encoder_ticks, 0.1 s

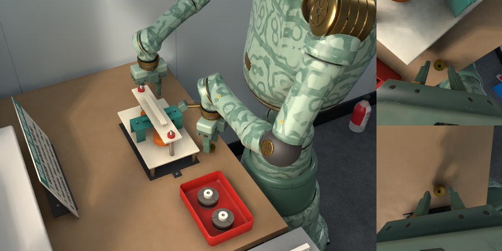R joints 32 30 -58 80 69 -91 -40, 407 -213 32, 0 0 -100, -95 -31 0, 44. L joints 20 17 -71 98 56 -107 70, 245 41 32, 0 0 -100, -56 -83 0, 44. Torso joints 466. Base. Camera 440 1019 1059, -9 -72 -69, -99 13 0
2409,2392,1390,2964,2831,1008,1595,44,2271,2240,1241,3166,2682,831,2843,44,466,0,0,2048

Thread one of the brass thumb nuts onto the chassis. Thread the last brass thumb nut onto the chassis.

2404,2374,1385,2919,2806,1048,1564,44,2272,2234,1229,3123,2655,882,2804,44,466,0,0,2048
